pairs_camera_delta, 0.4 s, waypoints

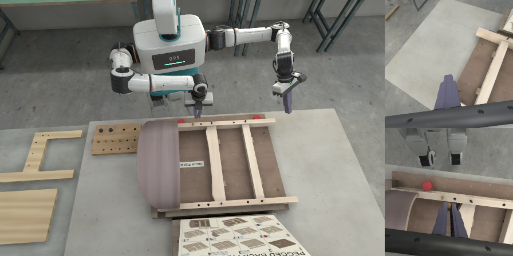R 27 -65 1114, -1 47 88, 100 -3 2, 8. L 454 -83 1014, 32 75 58, -77 56 -31, 0. Base. Camera 1911, 0 -48 -88

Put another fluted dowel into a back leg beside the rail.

R: position x=+21 y=+21 z=+43 rotation rx=-0.4 ry=-0.2 rz=-1.6 grip=-8 | L: position x=+0 y=+0 z=+0 rotation rx=+0.1 ry=+0.0 rz=+0.1 grip=+1 | base forward=+0 left=+0 turn_left=+0.0
